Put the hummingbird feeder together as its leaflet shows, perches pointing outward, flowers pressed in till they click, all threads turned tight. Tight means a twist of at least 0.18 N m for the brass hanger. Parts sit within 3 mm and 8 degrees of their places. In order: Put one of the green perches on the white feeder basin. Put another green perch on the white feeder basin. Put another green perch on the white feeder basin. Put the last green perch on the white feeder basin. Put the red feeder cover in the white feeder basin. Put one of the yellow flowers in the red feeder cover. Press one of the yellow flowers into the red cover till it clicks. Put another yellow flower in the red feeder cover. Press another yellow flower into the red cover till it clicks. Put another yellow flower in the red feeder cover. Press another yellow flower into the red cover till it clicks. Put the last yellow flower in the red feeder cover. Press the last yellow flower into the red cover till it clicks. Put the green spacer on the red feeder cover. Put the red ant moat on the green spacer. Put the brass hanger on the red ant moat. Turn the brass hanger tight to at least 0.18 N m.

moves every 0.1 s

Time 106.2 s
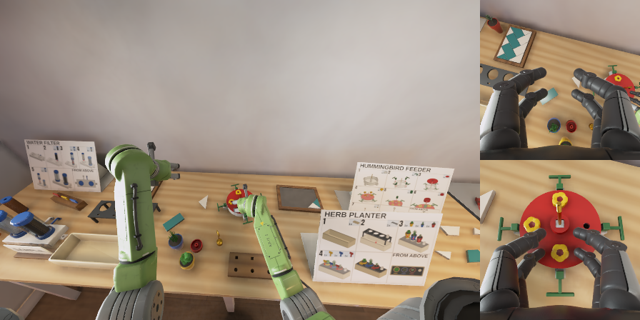C539 R505674371483579559596500527039t518473647i518527646m482531649r482466649e540642263 L430609362490577563599500516039t518527647i518472647m482472647r482527646e445610263

Rr500501500
Rr500507500
Rm500498500r500511500
Rm500499500r500511500
Rr500511500
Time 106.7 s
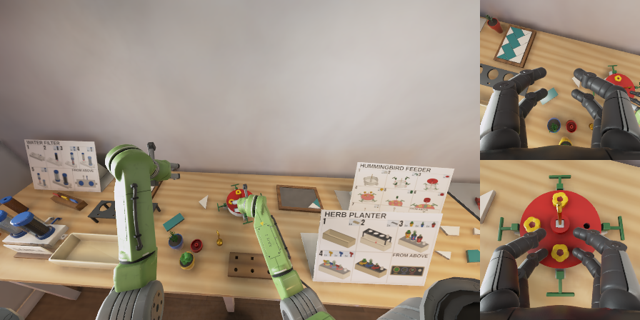C539 R505674371483579559596500527039t518473647i518527646m482528649r482474649e540642263 L430609362490577563599500516039t518527647i518472647m482472647r482527646e445610263

Rr500508500
R501499499m500499498r500496497
R503492499m500500498r500493497
R506486501m500500498r500492497
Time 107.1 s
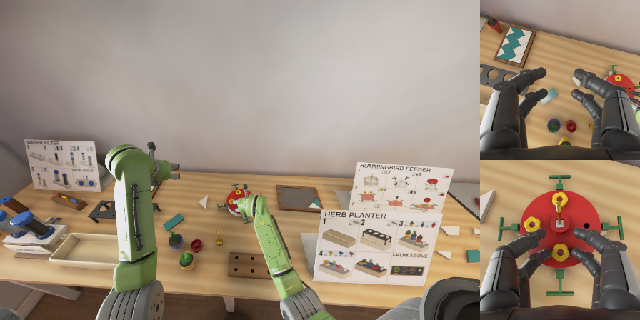C539 R506673371483579559596500527039t518473647i518527646m482527647r482476647e540642263 L430609362490577563599500516039t518527647i518472647m482472647r482527646e445610263

R513491502r500496499
R518499504r500499500
R513506502
R505510501
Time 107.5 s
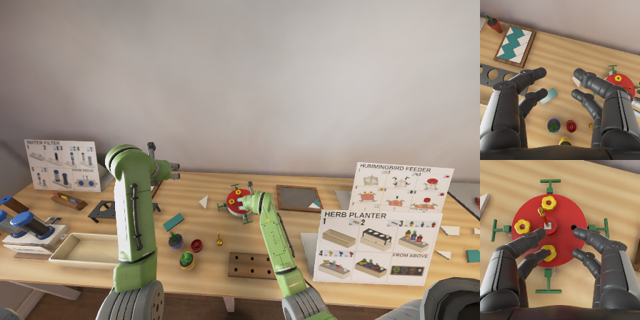C539 R511672373483579559596500527039t518473647i518527646m482527646r482472646e542642263 L430609362490577563599500516039t518527647i518472647m482472647r482527646e445610263

R501510499
R501513498
Rr500500502
R502511499
